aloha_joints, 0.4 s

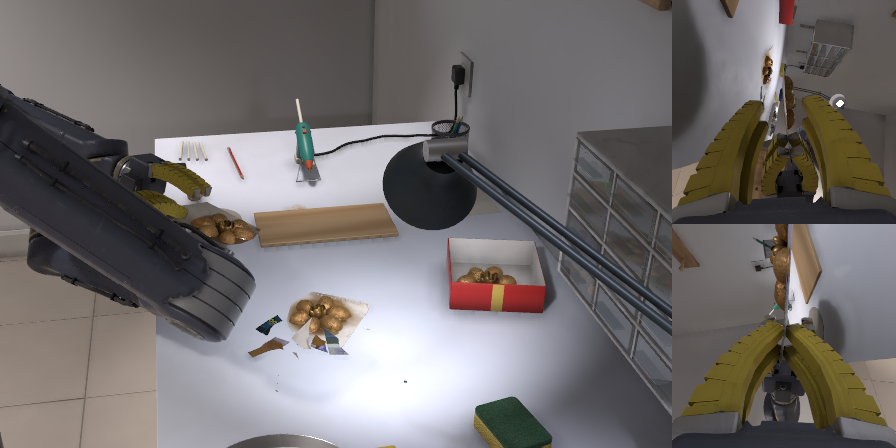R joints 47 11 -117 116 -10 -106 51, 411 126 112, 86 49 -16, -24 9 -97, 0. L joints 5 53 -46 111 161 -17 169, 453 157 98, 51 -85 -13, 28 2 96, 45. Camera 141 -1226 805, 34 82 -47, 92 -38 0
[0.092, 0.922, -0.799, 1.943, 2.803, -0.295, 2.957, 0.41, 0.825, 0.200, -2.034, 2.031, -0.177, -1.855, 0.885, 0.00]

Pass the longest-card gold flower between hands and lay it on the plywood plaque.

[0.114, 0.913, -0.817, 1.934, 2.796, -0.291, 2.963, 0.03, 0.825, 0.200, -2.034, 2.031, -0.177, -1.854, 0.885, 0.00]
